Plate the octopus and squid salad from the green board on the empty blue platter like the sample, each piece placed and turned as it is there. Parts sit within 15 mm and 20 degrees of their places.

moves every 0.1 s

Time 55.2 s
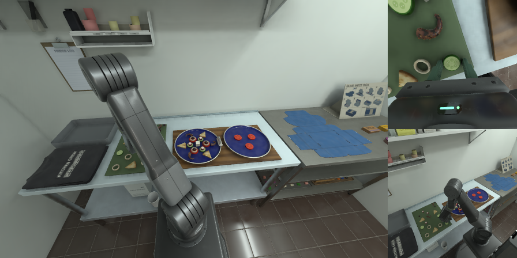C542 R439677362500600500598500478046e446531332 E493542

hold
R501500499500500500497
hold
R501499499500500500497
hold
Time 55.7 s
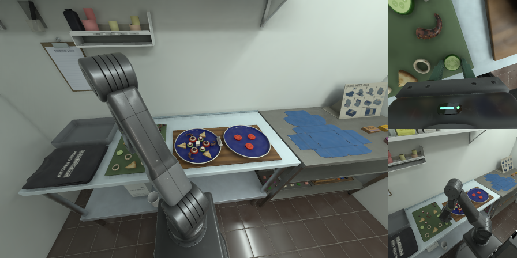C542 R439677362500600500598500478042e446531332 E493542

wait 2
R500500500500500500497
R500500500500500500496
R501500500500500500508
hold
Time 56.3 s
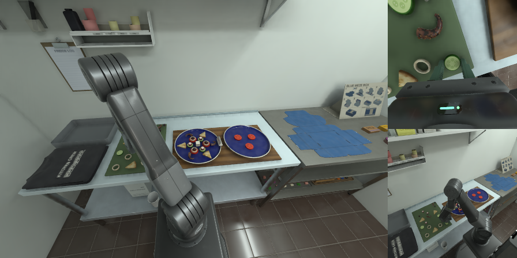C542 R439677362500600500598500478040e446531332 E493542

R501499499500500501508
hold
R501500499500500500500
hold
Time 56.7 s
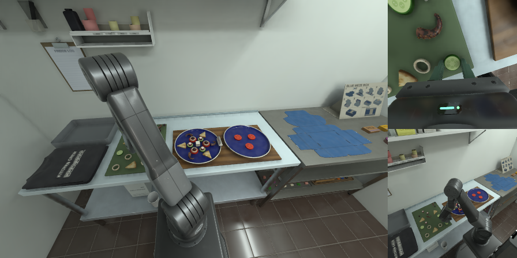C542 R439677362500600500598500478041e446531332 E493542

hold
hold
R501493499
R502485499
R503476499
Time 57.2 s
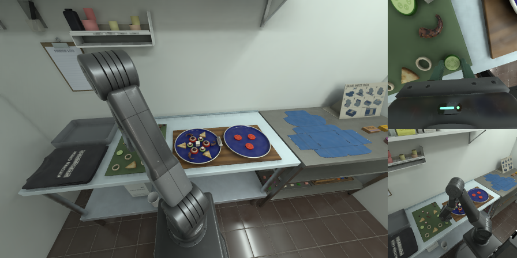C542 R440672362500600500598500478041e449529330 E493542

R507469501
R520468505
R536472509
R549482512
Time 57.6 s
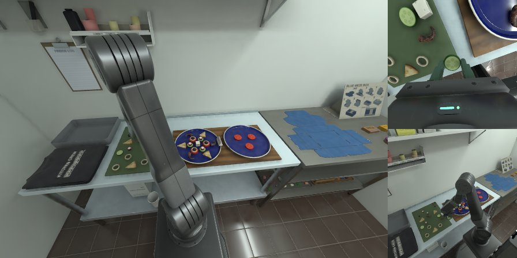C542 R451660365499600500598501478041e462520323 E493542

R556492514
R559498515
R560500515
R560500515
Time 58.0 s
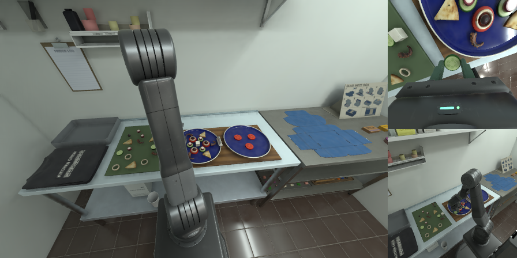C542 R476658372499600500598501478041e475519327 E493542

R559500515
R559501515
R560501515
R560500515
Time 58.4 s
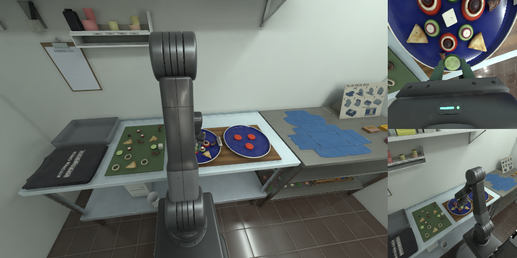C542 R502659378499600500598501478041e487520333 E493542

R559500515
R559501515
R559501516
R559500515
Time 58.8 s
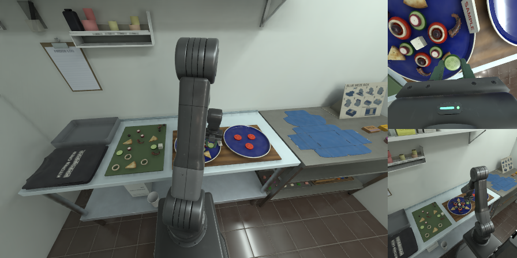C542 R528659385499600500598501478041e501524338 E493542

R559500515
R559500515
R559500515
R559500515
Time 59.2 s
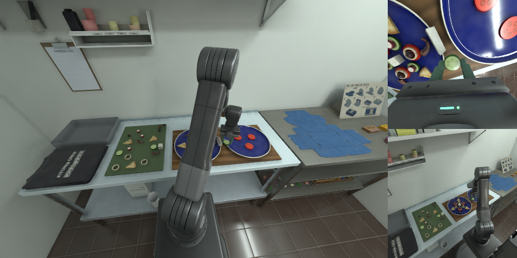C542 R554659392499600500598501478041e515529344 E493542

R559501515
R558501515
R557502514
R557504514
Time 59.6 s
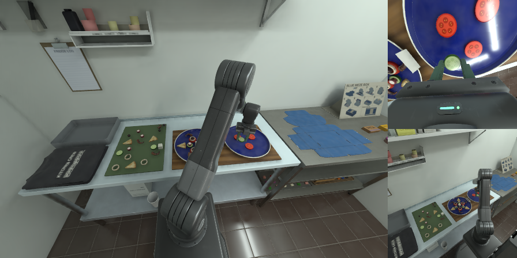C542 R580660399499600500598501478041e529539349 E493542

R555505514
R549505512
R542505510
R531503507
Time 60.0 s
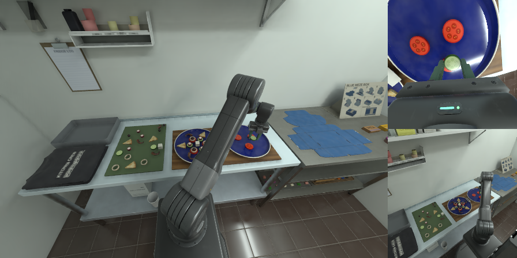C542 R601663405499600500598501478041e542551354 E493542

R520502505
R509500502
hold
R499498499
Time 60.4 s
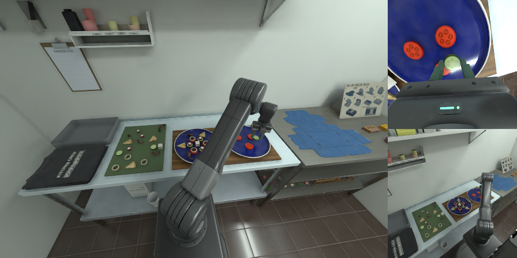C542 R605663406500600500598500478041e545555355 E493542

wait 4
R498499499
hold
hold
hold
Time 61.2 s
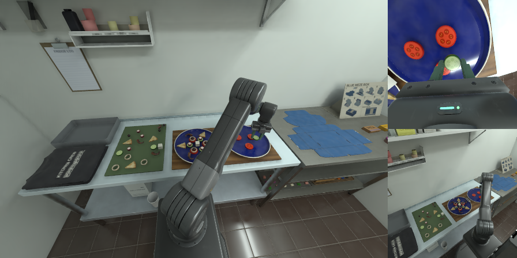C542 R605663406500600500598500478041e545555355 E493542

R499510499
R499521499
R499523499
R499518499
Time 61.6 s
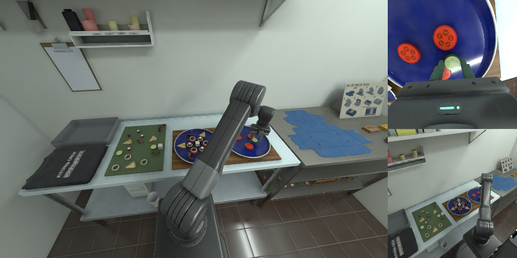C542 R605670406500600500598500478041e546558357 E493542

R499512498
R499507498500500500510
R499503499500500500509
hold
